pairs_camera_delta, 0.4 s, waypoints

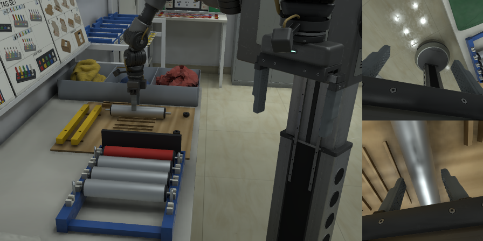R -194 -67 1742, -3 92 39, 7 -39 92, 64. L 171 -7 639, -3 92 39, -68 -31 66, 110. Base. Camera 691, 3 -92 -39

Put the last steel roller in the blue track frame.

R: position x=+10 y=+27 z=+11 rotation rx=-0.1 ry=+0.0 rz=+0.0 | L: position x=-1 y=+1 z=+0 | base forward=+0 left=+0 turn_left=+0.0
